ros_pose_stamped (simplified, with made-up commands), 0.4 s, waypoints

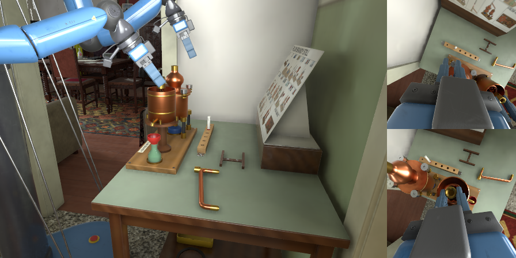R 413 -3 1035, 56 17 -81, 28 -96 0, 26. L 526 213 1100, 42 0 -91, 0 -100 0, 17. Base. Camera 473 -802 1176, 6 93 -35, 100 -6 2
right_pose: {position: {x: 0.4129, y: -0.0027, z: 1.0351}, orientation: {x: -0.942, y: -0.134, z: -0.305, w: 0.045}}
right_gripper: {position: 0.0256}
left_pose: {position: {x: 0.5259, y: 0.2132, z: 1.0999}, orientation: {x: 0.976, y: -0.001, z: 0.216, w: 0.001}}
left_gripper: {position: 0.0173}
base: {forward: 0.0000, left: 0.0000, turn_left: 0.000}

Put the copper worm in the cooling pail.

right_pose: {position: {x: 0.4129, y: -0.0027, z: 1.0348}, orientation: {x: -0.942, y: -0.134, z: -0.305, w: 0.045}}
right_gripper: {position: 0.0356}
left_pose: {position: {x: 0.5261, y: 0.2131, z: 1.1000}, orientation: {x: 0.976, y: -0.001, z: 0.216, w: 0.001}}
